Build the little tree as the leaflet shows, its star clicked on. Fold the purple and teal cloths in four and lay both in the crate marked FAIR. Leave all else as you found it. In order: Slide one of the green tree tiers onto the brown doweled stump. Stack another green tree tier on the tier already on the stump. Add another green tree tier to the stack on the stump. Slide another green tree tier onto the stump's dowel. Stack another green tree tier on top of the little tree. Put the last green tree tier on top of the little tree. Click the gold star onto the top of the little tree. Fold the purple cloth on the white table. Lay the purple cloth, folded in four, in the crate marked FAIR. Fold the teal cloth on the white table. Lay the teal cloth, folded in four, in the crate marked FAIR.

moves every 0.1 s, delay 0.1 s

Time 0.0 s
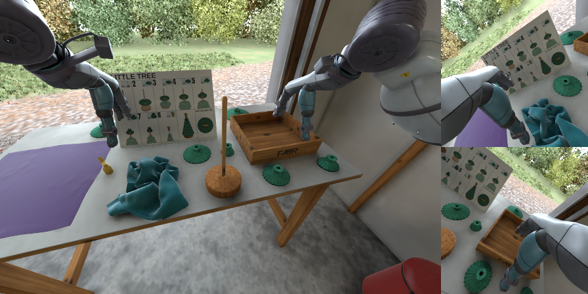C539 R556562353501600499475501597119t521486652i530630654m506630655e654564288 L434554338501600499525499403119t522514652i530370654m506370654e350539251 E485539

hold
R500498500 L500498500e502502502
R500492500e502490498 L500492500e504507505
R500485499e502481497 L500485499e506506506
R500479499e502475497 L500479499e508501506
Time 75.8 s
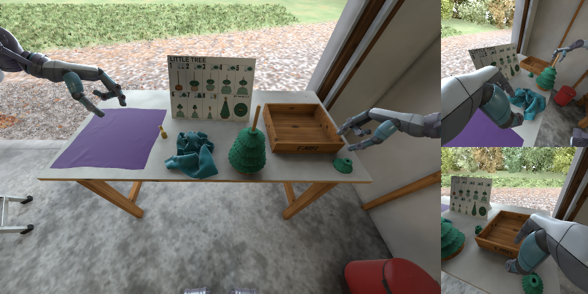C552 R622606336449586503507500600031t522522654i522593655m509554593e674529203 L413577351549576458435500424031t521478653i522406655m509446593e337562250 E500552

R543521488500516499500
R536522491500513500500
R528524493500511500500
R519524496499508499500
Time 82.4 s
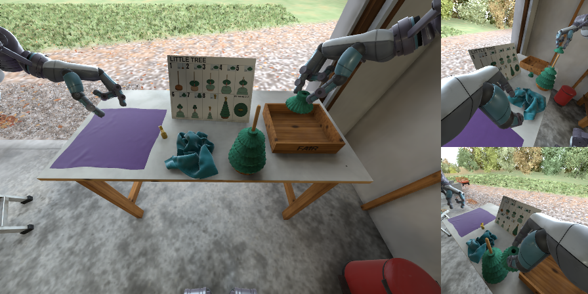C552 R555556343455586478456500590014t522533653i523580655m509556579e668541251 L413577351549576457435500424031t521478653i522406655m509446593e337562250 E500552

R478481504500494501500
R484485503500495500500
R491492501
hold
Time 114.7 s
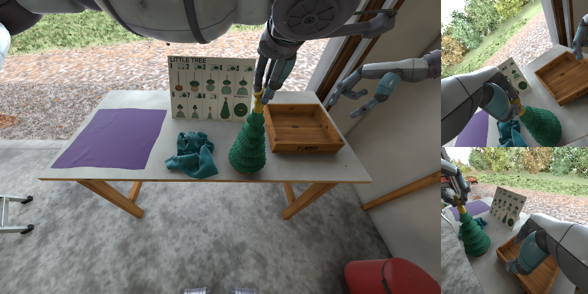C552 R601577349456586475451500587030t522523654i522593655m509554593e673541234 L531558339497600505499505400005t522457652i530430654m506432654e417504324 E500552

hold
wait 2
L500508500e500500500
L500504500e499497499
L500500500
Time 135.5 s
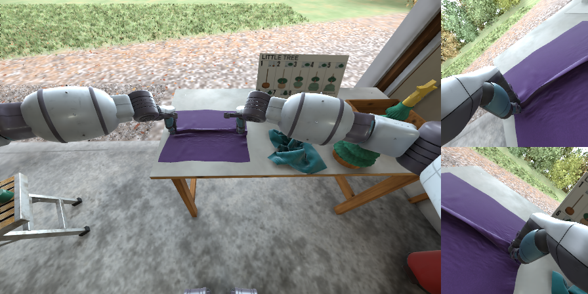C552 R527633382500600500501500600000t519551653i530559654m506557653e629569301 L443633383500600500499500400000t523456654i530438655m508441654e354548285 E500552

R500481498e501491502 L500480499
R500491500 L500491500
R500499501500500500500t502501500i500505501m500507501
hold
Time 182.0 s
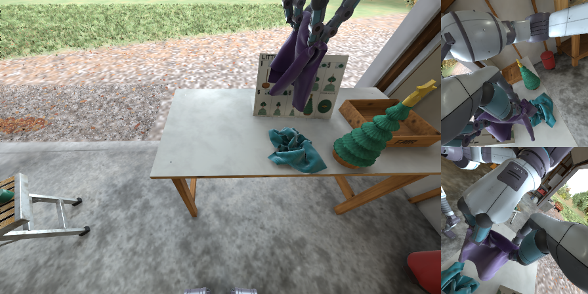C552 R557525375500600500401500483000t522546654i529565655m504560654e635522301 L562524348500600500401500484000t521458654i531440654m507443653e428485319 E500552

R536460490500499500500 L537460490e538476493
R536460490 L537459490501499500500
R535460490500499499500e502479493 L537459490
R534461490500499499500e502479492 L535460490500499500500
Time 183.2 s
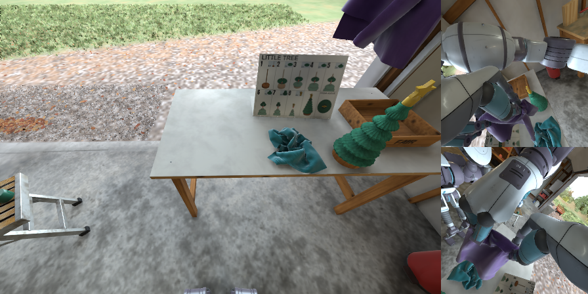C552 R587491367500600500402500480000t522546654i529565655m504560654e637504294 L593490340500600500402500480000t521458654i531440654m507443653e461469311 E500552

hold
hold
hold
L501500499
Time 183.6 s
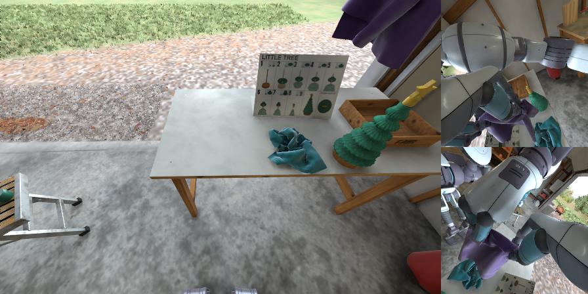C552 R587492367500600500402500480000t522546654i529565655m504560654e637504294 L592491340500600500402500480000t521458654i531440654m507443653e461469311 E500552

hold
R500500500
hold
hold
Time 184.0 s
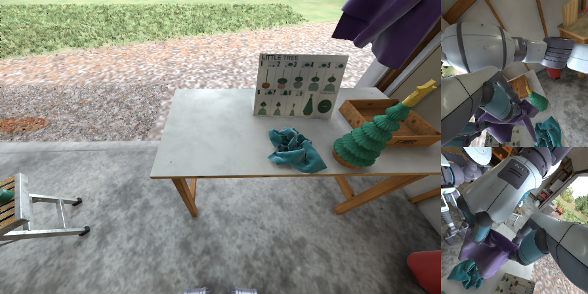C552 R587492367500600500402500480000t522546654i529565655m504560654e637504294 L593491340500600500402500480000t521458654i531440654m507443653e461469311 E500552

hold
hold
hold
hold
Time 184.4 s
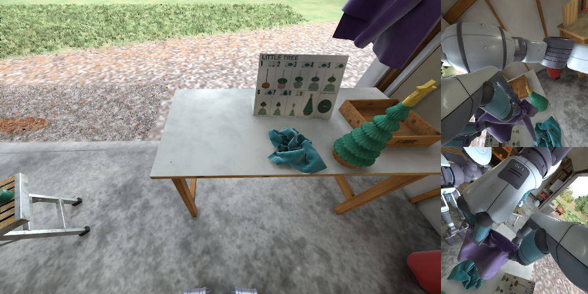C552 R587492367500600500402500480000t522546654i529565655m504560654e637504294 L593491340500600500402500480000t521458654i531440654m507443653e461469311 E500552

hold
hold
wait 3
B501498500
B503495499
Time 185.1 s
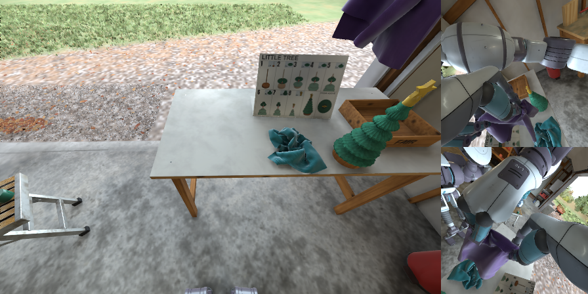C552 R587491367500600500402500480000t522546654i529565655m504560654e638504294 L593491340500600500402500480000t521458654i531440654m507443653e461469311 E500552

B504492498
B506490497
B508487497
B510484497
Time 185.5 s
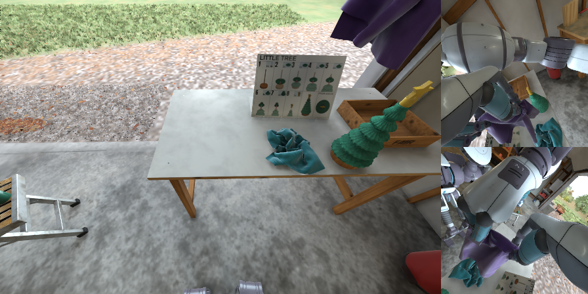C552 R587491367500600500402500480000t522546654i529565655m504560654e638504294 L593491340500600500402500480000t521458654i531440654m507443653e462469312 E500552

B511481496
B512478495
B514476495
B515474495
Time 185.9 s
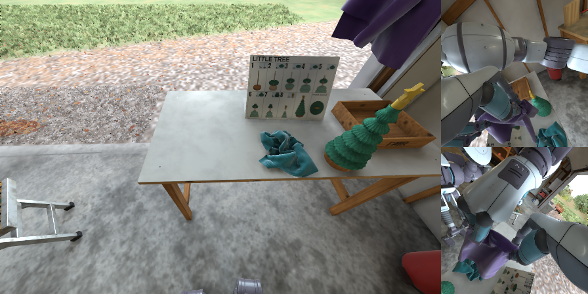C552 R587491367500600500402500480000t522546654i529565655m504560654e638504294 L593490340501600500402500480000t521458654i531440654m507443653e461469311 E500552

B517472494
B518469493
B519467492
B520465492
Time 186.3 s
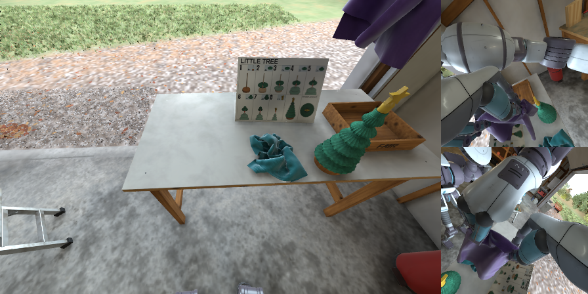C552 R587491367500600500402500480000t522546654i529565655m504560654e640504294 L593490340501600500402500480000t521458654i531440654m507443653e463469312 E500552

B521463492
B522462492
B523461492
B523460491
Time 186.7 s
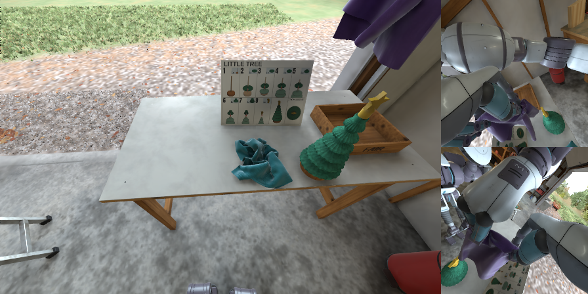C552 R587492367500600500402500480000t522546654i529565655m504560654e640504294 L593491339500600500402500480000t521458654i531440654m507443653e463469313 E500552

B524458491
B524457491
B525457491
B525457490
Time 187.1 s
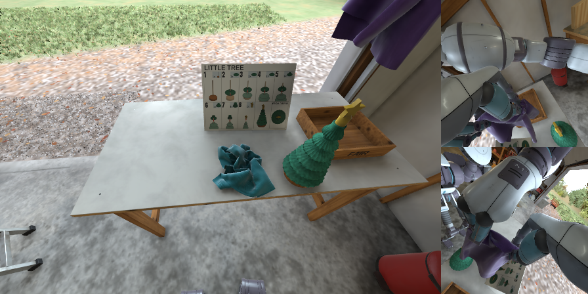C552 R587492367500600500402500480000t522546654i529565655m504560654e637504294 L593491340500600500402500480000t521458654i531440654m507443653e461469311 E500552

B525457490
B525456490
B525457491
B525457491
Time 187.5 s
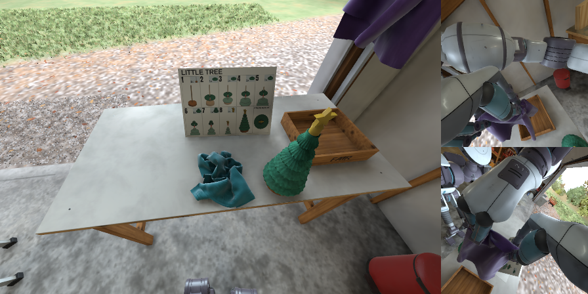C552 R587491367500600500402500480000t522546654i529565655m504560654e640504294 L593491340500600500402500480000t521458654i531440654m507443653e463469312 E500552

B524458491
B524458491
B523460491
B523461491
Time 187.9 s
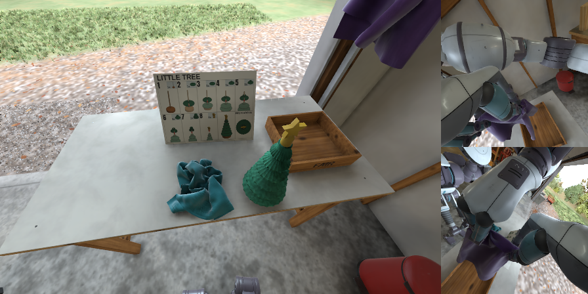C552 R587492367500600500402500480000t522546654i529565655m504560654e637504293 L593491339500600500402500480000t521458654i531440654m507443653e461469311 E500552

B522463492
B521464492
B519466493
B518467493
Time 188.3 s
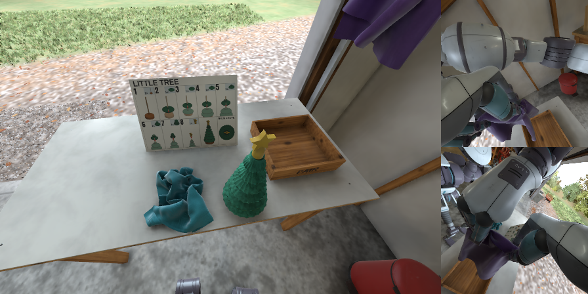C552 R587492367500600500402500480000t522546654i529565655m504560654e637504293 L593491340500600500402500480000t521458654i531440654m507443653e461469311 E500552

B517470493
B516472493
B515475494
B514477496
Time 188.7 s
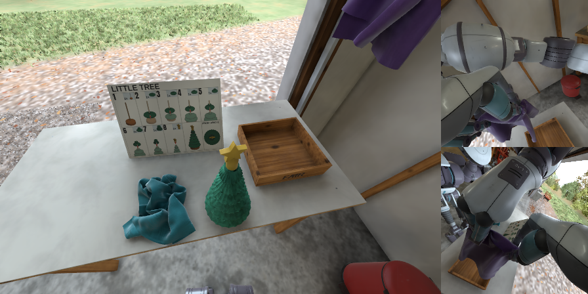C552 R587492367500600500402500480000t522546654i529565655m504560654e637504293 L593491339500600500402500480000t521458654i531440654m507443653e460469311 E500552

B512479496
B511482496
B509485496
B507488497
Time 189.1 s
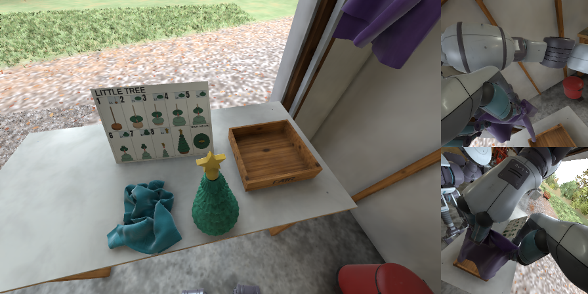C552 R587492367500600500402500480000t522546654i529565655m504560654e637504293 L593491340500600500402500480000t521458654i531440654m507443653e460469311 E500552

B505490498
B504493499
hold
hold
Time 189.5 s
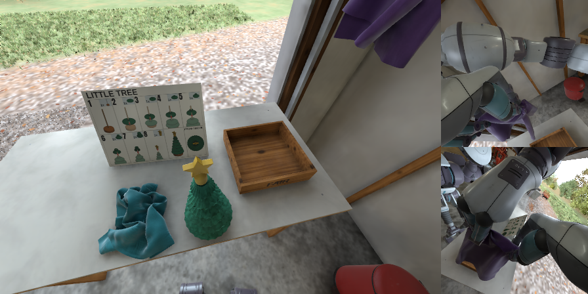C552 R587492367500600500402500480000t522546654i529565655m504560654e637504294 L593491339500600500402500480000t521458654i531440654m507443653e461469311 E500552

hold
hold
hold
hold
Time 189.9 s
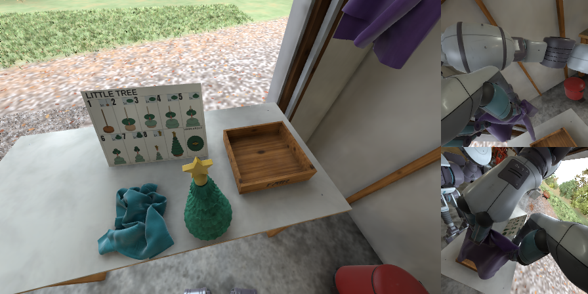C552 R587491367500600500402500480000t522546654i529565655m504560654e638504294 L593490340500600500402500480000t521458654i531440654m507443653e461469311 E500552

hold
hold
hold
hold
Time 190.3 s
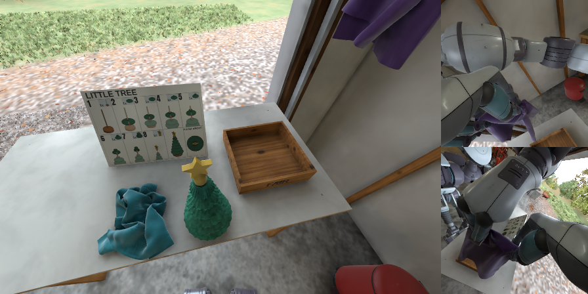C552 R587492367500600500402500480000t522546654i529565655m504560654e637504293 L593491340500600500402500480000t521458654i531440654m507443653e461469311 E500552

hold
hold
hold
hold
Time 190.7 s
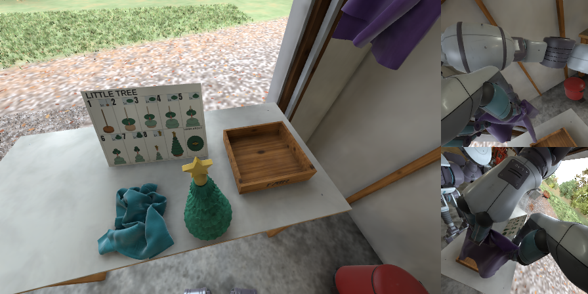C552 R587492367500600500402500480000t522546654i529565655m504560654e637504294 L593491339500600500402500480000t521458654i531440654m507443653e461469311 E500552

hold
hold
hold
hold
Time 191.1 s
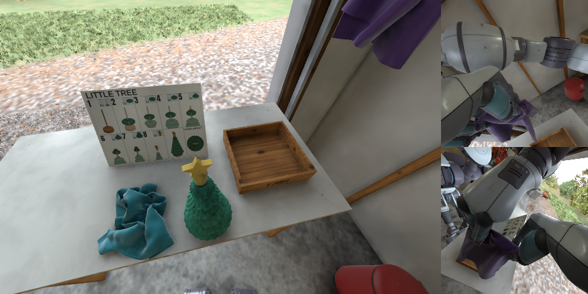C552 R587492367500600500402500480000t522546654i529565655m504560654e638504294 L593491340500600500402500480000t521458654i531440654m507443653e461469311 E500552

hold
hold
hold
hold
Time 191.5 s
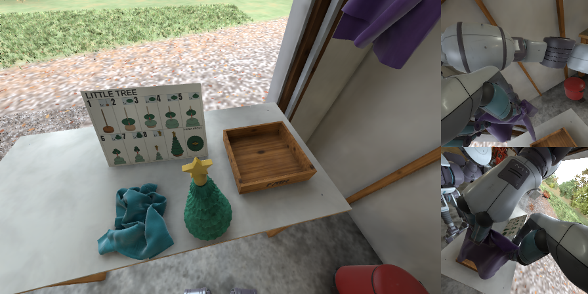C552 R587492367500600500402500480000t522546654i529565655m504560654e637504294 L593491340500600500402500480000t521458654i531440654m507443653e461469311 E500552

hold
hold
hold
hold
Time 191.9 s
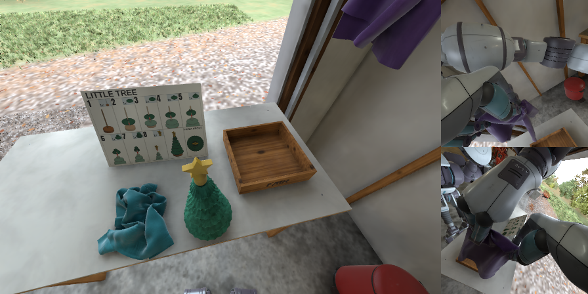C552 R587492367500600500402500480000t522546654i529565655m504560654e637504294 L593491340500600500402500480000t521458654i531440654m507443653e461469311 E500552

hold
R500508500 L500508500
R500517500 L500517500
R501527501 L500528501
R500533502 L500534502e492510508
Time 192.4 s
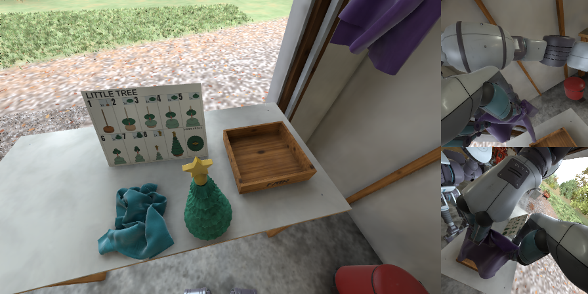C552 R587497367500600501402500480000t522546654i529565655m504560654e640508293 L593496339500600500402500480000t521458654i531440654m507443653e459472313 E500552

R501542502 L500542502e491513509
R500547502e516523489 L500547501e491515510
R500550501e516524488 L500552501e491518511
R500551501e514523488 L501551501e493518511
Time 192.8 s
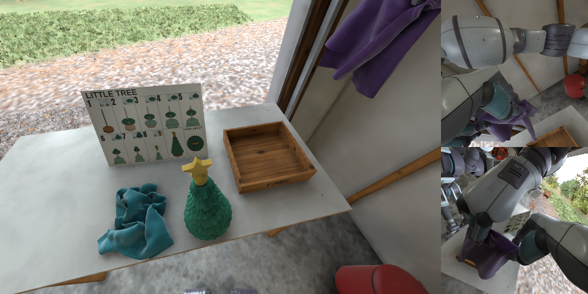C552 R587516367500600500402500480000t522546654i529565655m504560654e646517289 L593515340500600500402500480000t521458654i531440654m507443653e456477317 E500552

R501552501e513524489 L500552501e494519511
R501552502e512523489 L500552501e495519510
R500551502e510522490 L500552501e497518509
R500551502e509521490 L500552501e498519509
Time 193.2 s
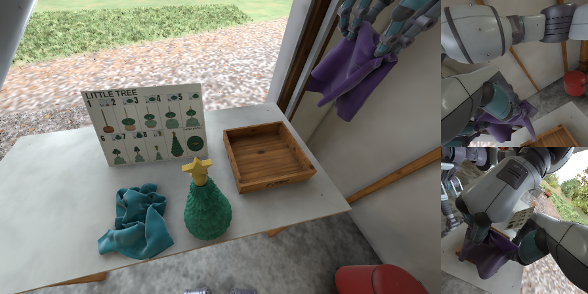C552 R587539368500600500402500480000t522546654i529565655m504560654e650526284 L593538340500600500402500480000t521458654i531440654m507443653e454485321 E500552

R500550501e508519490 L500551501e498520509
R500550501e508519491 L500550501e499518508
R500545501e506518492 L500545501
R500539501e504514495 L500539501
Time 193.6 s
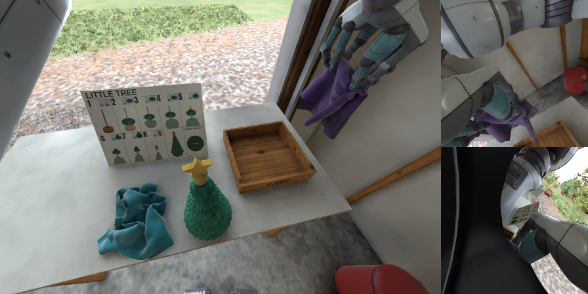C552 R587557368500600500402500480000t522546654i529565655m504560654e653534281 L593556341500600500402500480000t521458654i531440654m507443653e453492324 E500552

R500530501e503510496 L500530500
R500522500e502506498 L500523500
R500511500 L500511500501500500500
hold
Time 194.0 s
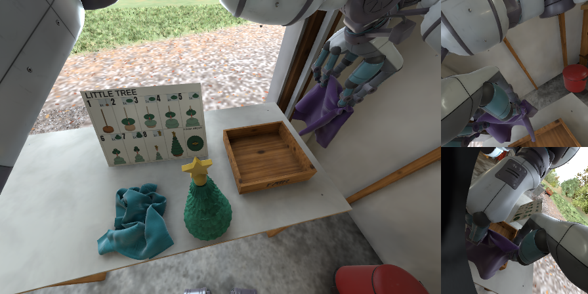C552 R587566368500600500402500480000t522546654i529565655m504560654e654537279 L593565341500600500402500480000t521458654i531440654m507443653e454496325 E500552

hold
hold
hold
hold
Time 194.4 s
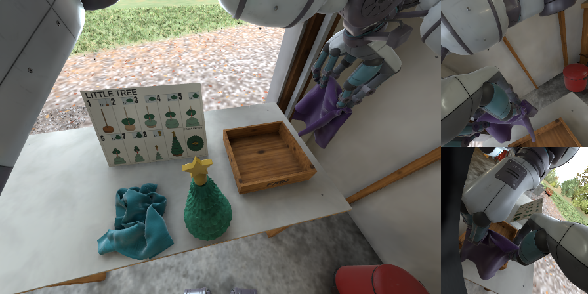C552 R587566368500600500402500480000t522546654i529565655m504560654e654537279 L593565341500600500402500480000t521458654i531440654m507443653e454495325 E500552

hold
R500500500
L499499501
hold
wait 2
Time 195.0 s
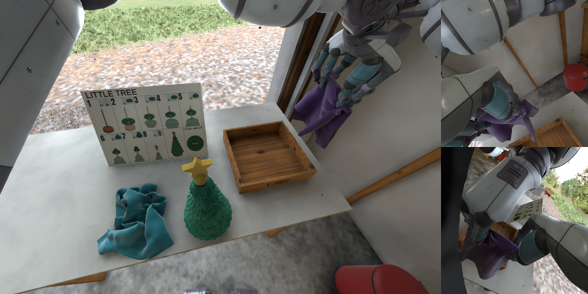C552 R587566368500600500402500480000t522546654i529565655m504560654e654537279 L593565341500600500402500480000t521458654i531440654m507443653e454495325 E500552

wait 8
R503508501 L504508500
R507516502 L508517501
R512527503 L512527502
R514532504 L513532504e514515504
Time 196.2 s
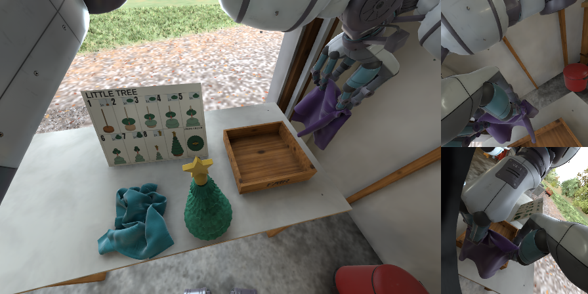C552 R589570369500600500402500480000t522546654i529565655m504560654e655539279 L595569342500600500402500480000t521458654i531440654m507443653e457499327 E500552

R509537502 L508537502e512515504
R501537500 L500538500e505514504
R487535497 L487535497e491512504
R476530495 L475530495e481509504
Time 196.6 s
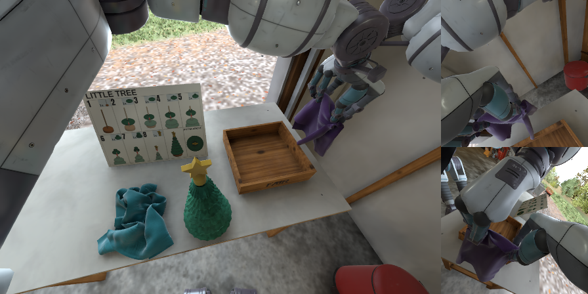C552 R590587369500600500402500480000t522546654i529565655m504560654e655544277 L596586342500600500402500480000t521458654i531440654m507443653e458505328 E500552

R463524493 L462525493e468504503
R455520491500501500500 L455520491e461500501
R451519490 L451519490e458498499
R453519489 L453519489e459499498
